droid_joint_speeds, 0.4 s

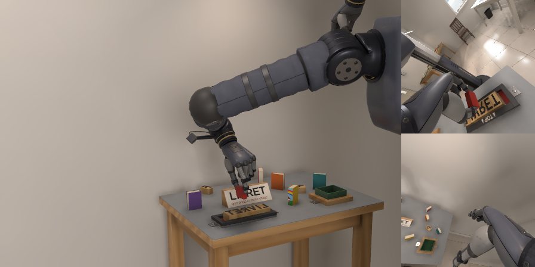R joints 121 10 -82 103 -94 98 -88, 437 59 1302, 0 0 -100, 100 0 0, 96, tips 15 -12 123, 21 106 124, 4 106 125, -13 107 122, -28 104 102. L joints 29 69 -48 91 101 -106 -147, 322 406 900, -5 -17 -98, 95 30 -10, 20, tips 15 -22 124, 16 -70 125, 6 -44 63, -10 -41 57, -21 -40 52. Torso joints 783. Camera -1010 715 1340, 97 -14 -20, -15 -99 -3

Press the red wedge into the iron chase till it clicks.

[0.00, 0.00, 0.00, 0.00, 0.00, 0.00, 0.00, 0.00, 0.000, 0.000, 0.000, 0.000, 0.000, 0.000, 0.000, 0.000, 0.000, 0.000, 0.000, 0.000, 0.000, 0.000, 0.000, -0.04, 0.00, -0.03, -0.46, -0.13, -0.08, -0.50, 0.94, 0.000, 0.000, 0.000, 0.000, 0.000, 0.000, 0.000, 0.000, 0.000, 0.001, -0.006, -0.004, -0.002, -0.004, -0.001, 0.000]
